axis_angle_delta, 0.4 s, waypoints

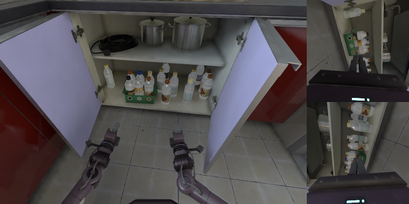R 576 -127 263, 99 -1 -13, -13 -23 -97, 3. L 594 200 255, 98 -16 -9, 5 -25 97, 6. Base. Head 0 44. Camera 135 0 873, 72 0 -69, 0 -100 0

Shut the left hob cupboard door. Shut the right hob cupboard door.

right position: -8.5 -1.4 4.5; rotation: -0.86 0.51 -0.06 12.9; gripper: 0.0
left position: -7.8 5.2 3.3; rotation: 0.98 0.18 -0.08 12.7; gripper: 0.0
base: 0.0 0.0 0.0
head: 0.1 0.0
